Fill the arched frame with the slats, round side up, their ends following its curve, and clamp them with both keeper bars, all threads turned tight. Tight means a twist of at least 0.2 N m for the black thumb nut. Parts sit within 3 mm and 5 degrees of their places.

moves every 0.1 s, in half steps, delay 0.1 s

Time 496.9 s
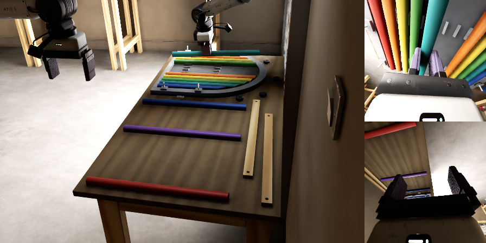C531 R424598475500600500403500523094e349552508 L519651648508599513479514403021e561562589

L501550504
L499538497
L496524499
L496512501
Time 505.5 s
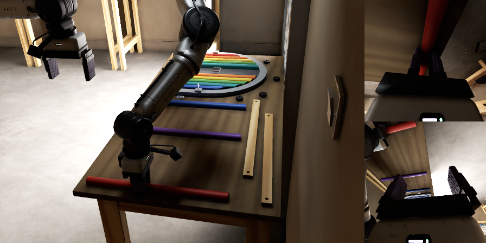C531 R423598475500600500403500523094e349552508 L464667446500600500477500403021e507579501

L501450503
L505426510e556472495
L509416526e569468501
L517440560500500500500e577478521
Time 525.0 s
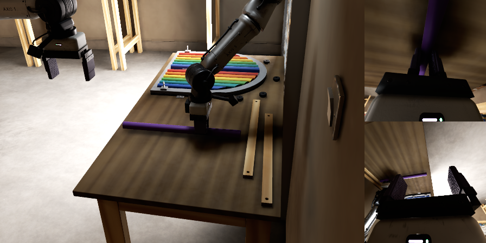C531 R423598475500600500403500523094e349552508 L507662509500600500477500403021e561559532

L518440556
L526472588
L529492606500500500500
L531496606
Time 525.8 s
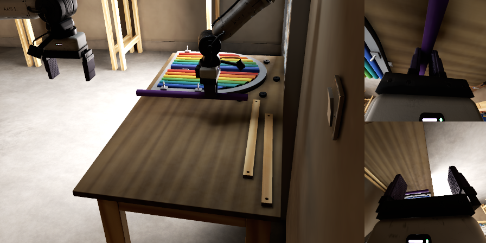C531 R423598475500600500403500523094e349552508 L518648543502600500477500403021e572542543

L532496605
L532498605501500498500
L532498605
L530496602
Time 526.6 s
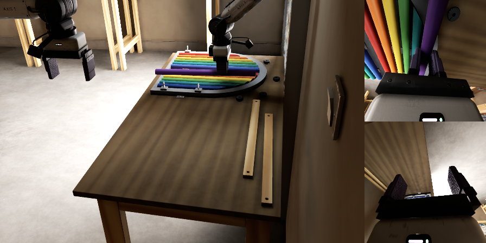C531 R423598475500600500403500523094e349552508 L531647589503600499478500403021e575541557

L532496603e495520536
L532496603
L530498602501500498500
L527502593
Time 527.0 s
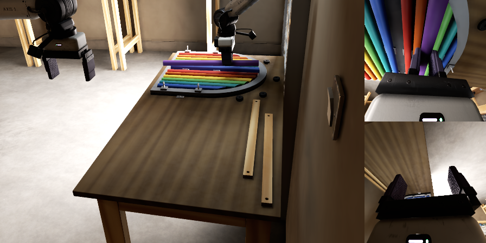C531 R423598475500600500403500523094e349552508 L538646612504600499478500403021e574545566

L520522569
L515542545
L506554521
L500552506
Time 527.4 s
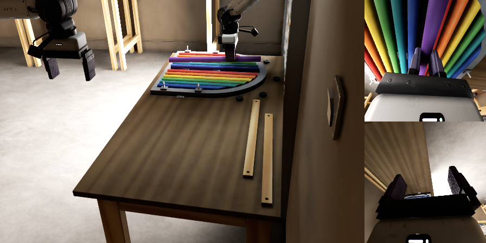C531 R423598475500600500403500523094e349552508 L543651628504600499478500403021e571551576

L498540499
L498524499
L496512501
L493506502
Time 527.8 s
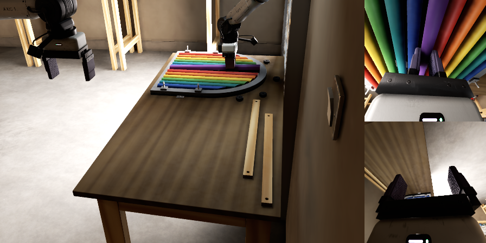C531 R423598475500600500403500523094e349552508 L542660629505600499478500403021e567556579

L491502501
L494502500
L496504501
L496506501501500503500
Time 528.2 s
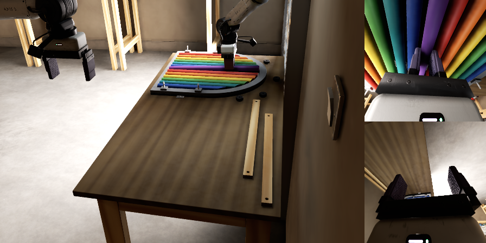C531 R424598475500600500403500523094e349552508 L542661629505600499477500403021e567557579

L496506501501500503500
L496506501499500502510
L496504501499500502503
hold
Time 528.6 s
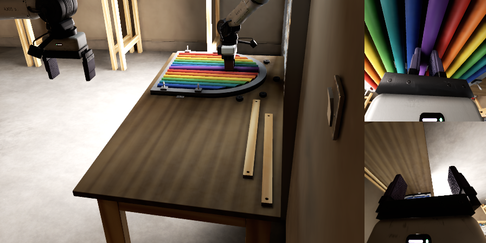C531 R424598475500600500403500523094e349552508 L542662629503600499477500403021e567558579

hold
hold
hold
hold
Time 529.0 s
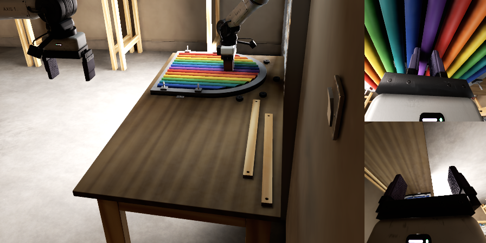C531 R423598475500600500403500523094e349552508 L541663630502600499477500403024e566558579

L502500501
hold
hold
hold
L500480500
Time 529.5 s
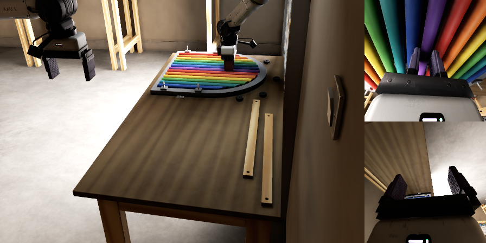C531 R423598475500600500403500523094e349552508 L541663630503600499477500403024e566558579

L499458496500500500516
L502446480500498500500
L502446461500492500500
L501464444500482500500
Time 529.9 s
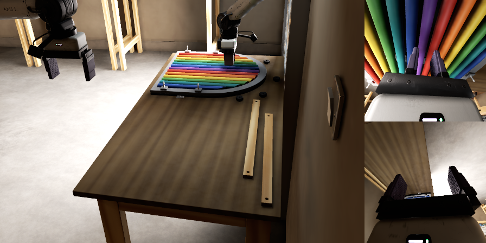C531 R423598475500600500403500523094e349552508 L541653627503600500479500402033e570553576

L502486434500470500500e514472456
L501498418497464501500e511474451
L501500404497464501500
L503498398500464500500
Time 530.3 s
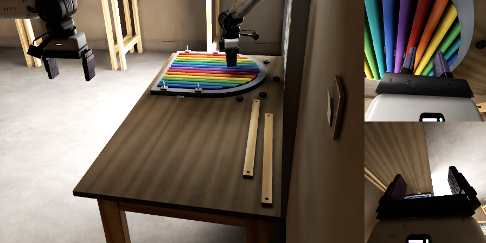C531 R423598475500600500403500523094e349552508 L542650611503600499501499400040e573545567

L505498399499464502500
L504498401499464502500
L503498400500464500500
L503498398500466500500
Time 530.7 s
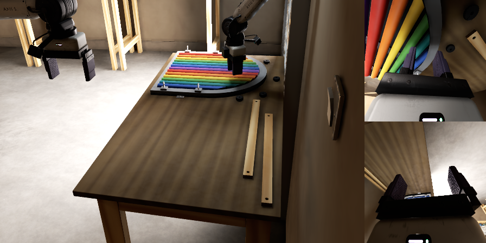C531 R423598475500600500403500523094e349552508 L543649588502600500529500404040e576537556

L503498398499466502500
L504498401499464502500
L503498400498464499500
L503498400498464499500
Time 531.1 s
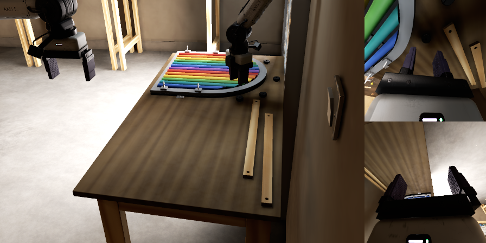C531 R423598475500600500403500523094e349552508 L544649566501600501553500415040e576531549

L503496400499466502500
L503496400499466502500
L503498398500464500500
L504498401500464500500
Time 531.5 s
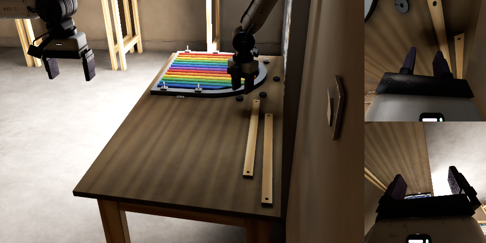C531 R423598475500600500403500523094e349552508 L545648544501600500574499433040e576527544

L503498400499464502500
L503498400500464500500
L503498400500464500500
L504498403500466500500
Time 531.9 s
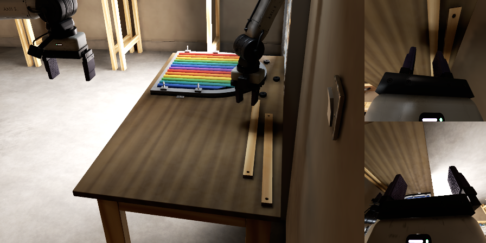C531 R423598475500600500403500523094e349552508 L545648522501600501590500456040e575528542

L503498406500468500500
L501498425497472501500
L502498448497480501500
L502500473500490500500
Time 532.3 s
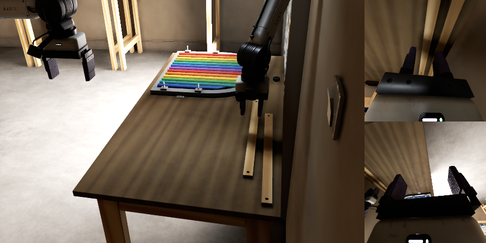C531 R423598475500600500403500523094e349552508 L546647503500600500597500477040e574532539

L501500492
hold
hold
L503516509
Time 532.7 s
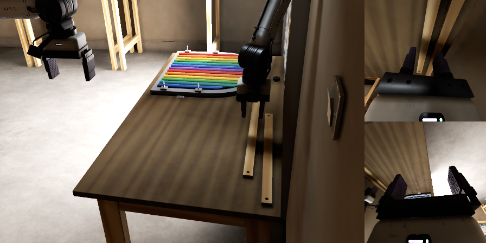C531 R423598475500600500403500523094e349552508 L546647501500600500598500479040e573534539

L505534516
L506550527
L509560530
L507558523
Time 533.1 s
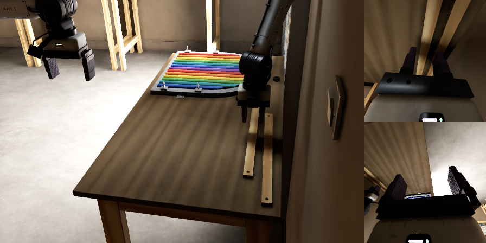C531 R423598475500600500403500523094e349552508 L548656505500600500598500479040e572538539

L503550516
L502542507
L501536503e487530494
L500524500
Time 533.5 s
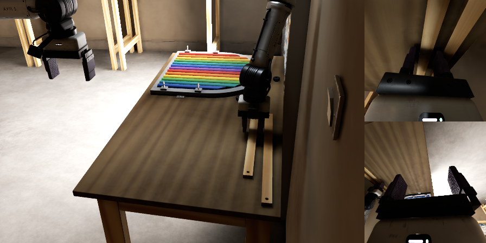C531 R423598475500600500403500523094e349552508 L548666509500600500598500479040e569547541

L501510498
hold
L500500500
L500500500500500500460
hold
L500500500
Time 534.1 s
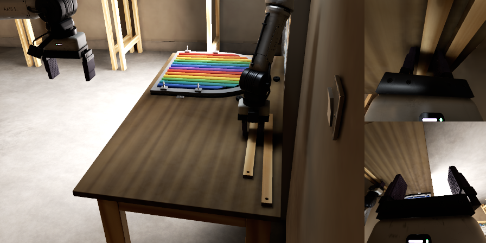C531 R423598475500600500403500523094e349552508 L548669508500600500598500479040e568550540

hold
hold
hold
hold
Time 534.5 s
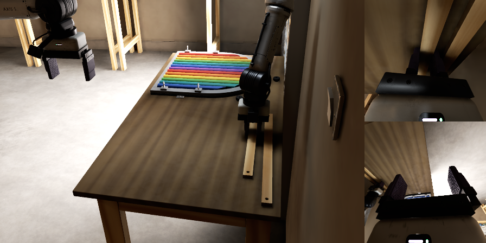C531 R423598475500600500403500523094e349552508 L548669508500600500598500479025e568550540

hold
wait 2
L500478500
L499452502
L499424508
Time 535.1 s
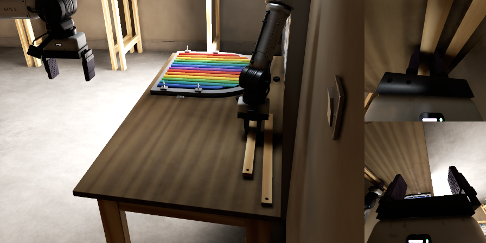C531 R423598475500600500403500523094e349552508 L548665509500600500598500479025e569548540

L491414522
L474436555
L458470585500502500500
L451492600
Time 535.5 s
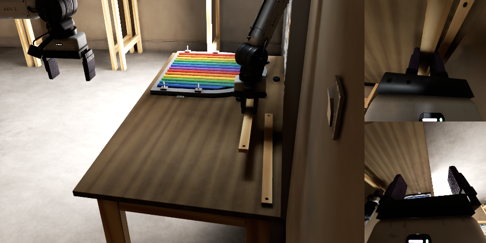C531 R424598475500600500403500523094e349552508 L544650517500600500598500479025e574533541

L453498602
L453500601
L453500601
L453500601
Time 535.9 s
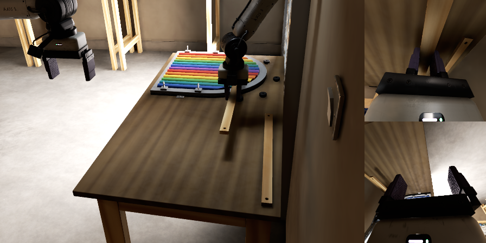C531 R423598475500600500403500523094e349552508 L534650539500600499598500478025e575533544

L453500601
L453500601
L453500601
L453500602
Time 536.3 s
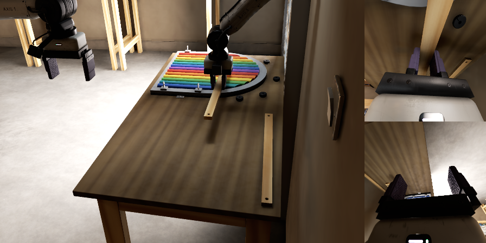C531 R423598475500600500403500523094e349552508 L523650561500600499598500479025e574539551

L453500602
L453500601
L454500599
L453500601e477546558
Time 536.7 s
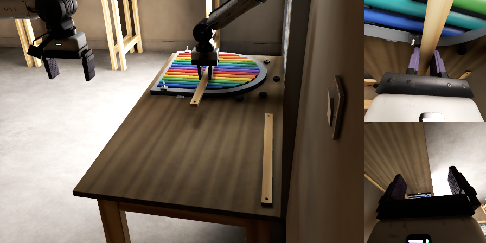C531 R423598475500600500403500523094e349552508 L513650583500600500598500478025e572549563

L455500601
L454500599502502501500
L453500601
L453500601
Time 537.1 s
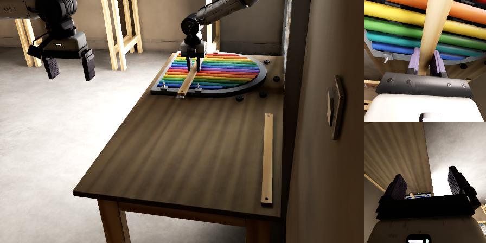C531 R423598475500600500403500523094e349552508 L502650605500600500597500478025e566558577

L453500601
L453498601
L454498599e454524571
L458500592e455522563
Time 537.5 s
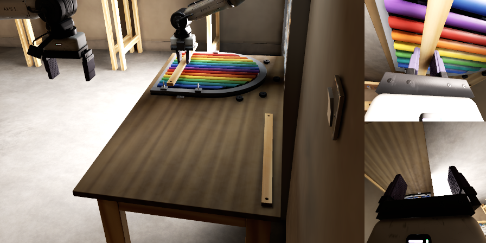C531 R423598475500600500403500523094e349552508 L492650627500600500597500478025e558565594

L464502579e458516554
L477514553
L486524529
L495520509
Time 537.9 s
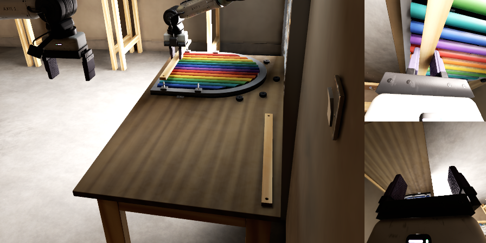C531 R423598475500600500403500523094e349552508 L485652642500600500597500478025e549569605

L497506501
hold
hold
hold
L500502500
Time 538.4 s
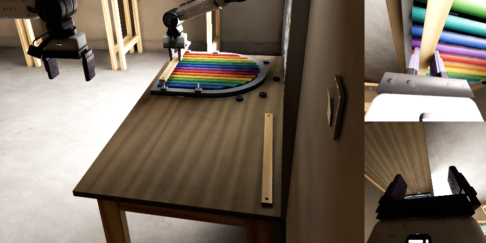C531 R423598475500600500403500523094e349552508 L484654643500600500597500478025e547570606

L501504498
L501506498
L501508498
L500510500
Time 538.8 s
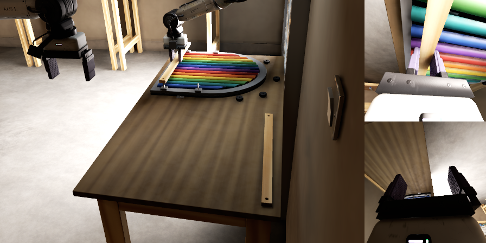C531 R423598475500600500403500523094e349552508 L484655642500600500597500478025e547570606

L500510500
L500512500
L500510500
L500510500
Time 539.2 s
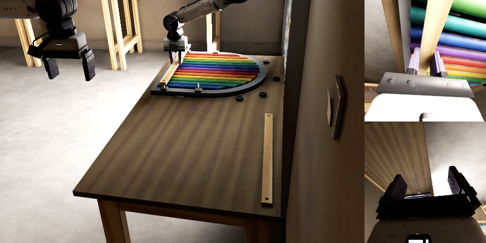C531 R423598475500600500403500523094e349552508 L484658642500600500597500478025e546571606

L500510500
L500510500
L500510500
L500510500
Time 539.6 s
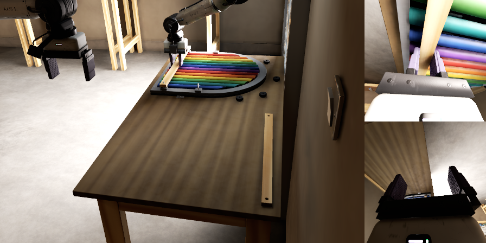C531 R423598475500600500403500523094e349552508 L484660642500600500597500478025e545572606

L500510500
L500506500
hold
hold
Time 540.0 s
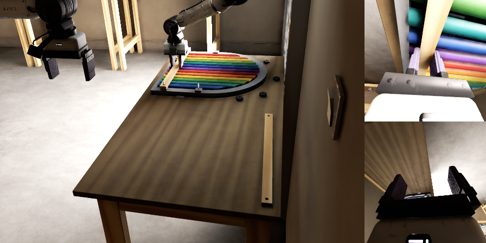C531 R423598475500600500403500523094e349552508 L484662642500600500597500478025e544573606

L500500500498500499510
L500500500498500499507
L500500500500500500500
hold
hold
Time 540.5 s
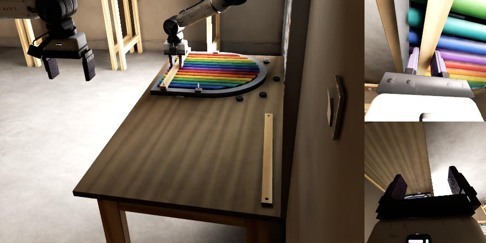C531 R423598475500600500403500523094e349552508 L484662642500600500597500478032e544573607

hold
L500488500
L500466500
L507452483500500500507e528482486
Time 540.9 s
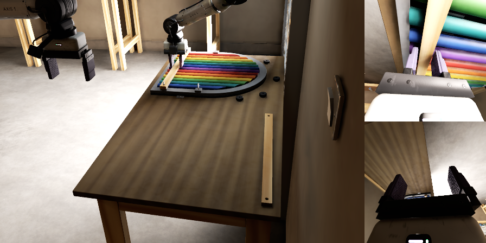C531 R423598475500600500403500523094e349552508 L484660642500600500597500478032e544572607

L518450455e541480465
L530464426
L536482407
L539496399
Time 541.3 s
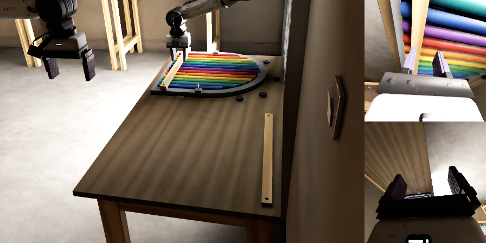C531 R423598475500600500403500523094e349552508 L489650631500600500597500478039e553568600

L541500398
L541500398
L541498398500498500500e535474423
L541498398e531472422
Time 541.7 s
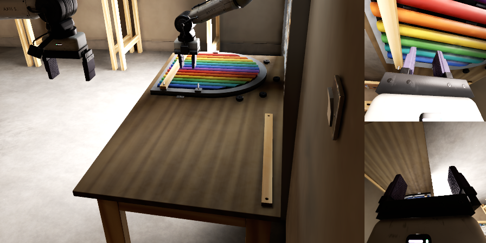C531 R423598475500600500403500523094e349552508 L498650609500600500598500478039e562562585

L541498398e528468425
L540498400
L540498400
L540498400
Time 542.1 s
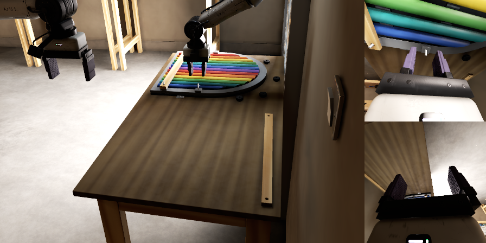C531 R423598475500600500403500523094e349552508 L507649586500600500598500478039e569555568

L540500400
L540500400
L540498400
L541498398500498500500
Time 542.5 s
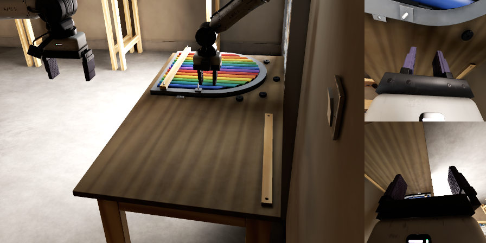C531 R423598475500600500403500523094e349552508 L516649564500600500598500479039e573546556

L541498398
L539498399
L539498399
L540498400
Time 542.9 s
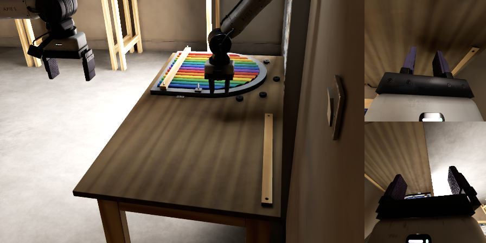C531 R423598475500600500403500523094e349552508 L525649542500600500598500479039e574538547

L541498398
L541498398
L540498400498498499500
L540498400
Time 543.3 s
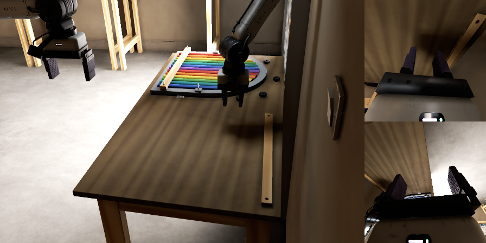C531 R423598475500600500403500523094e349552508 L535648519500600500598500479039e574534542

L540498400
L540498400
L540498400
L540498401
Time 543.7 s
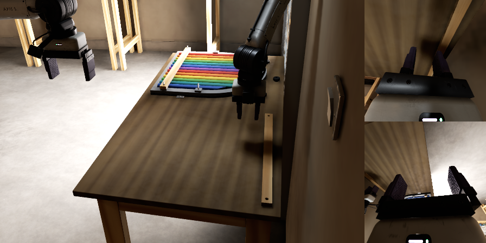C531 R423598475500600500403500523094e349552508 L544648497500600500598500480039e573536539

L538498401
L534498412
L526498433500498500500
L517500461
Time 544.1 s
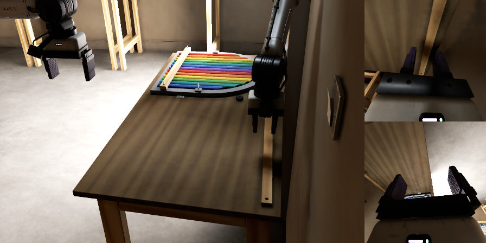C531 R423598475500600500403500523094e349552508 L552647477499600500598500480039e569543534

L507500485
hold
L500500500
hold
L501510504
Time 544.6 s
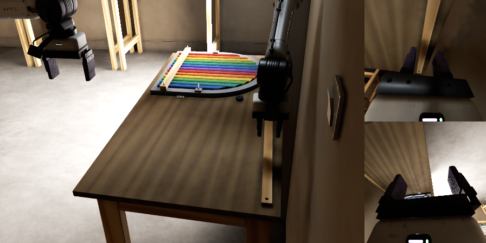C531 R423598475500600500403500523094e349552508 L553647474500600500598500481039e567545532

L505524512
L506542521
L508556528e488528498
L508560528
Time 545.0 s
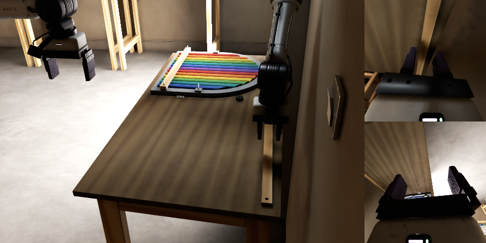C531 R424598475500600500403500523094e349552508 L554652476500600500598500481039e566548532

L506554521
L505546512501502498500
L501540504
L500530500
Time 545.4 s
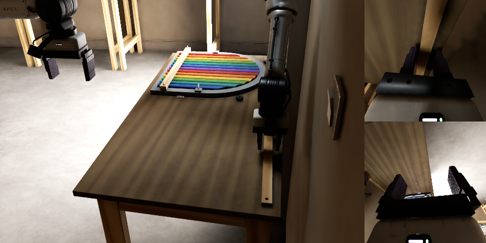C531 R423598475500600500403500523094e349552508 L556664481500600500598500480039e563555532

L500518500
hold
hold
L500500500500500500461
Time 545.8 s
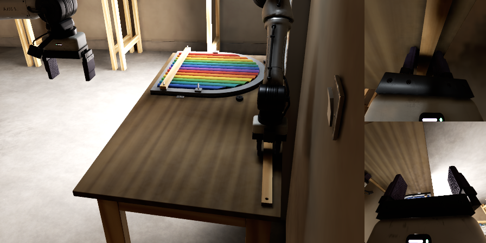C531 R423598475500600500403500523094e349552508 L556669481500600500598500480039e560559532

hold
hold
hold
hold
